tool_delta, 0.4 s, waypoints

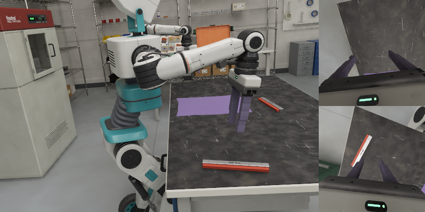R 215 340 783, -15 99 2, -11 -4 99, 60. L 155 340 1686, 0 100 0, 100 0 -8, 128. Base. Camera 606, -3 31 95, 100 9 0

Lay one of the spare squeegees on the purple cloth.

R509436514497502543500 L500500500 B500500500
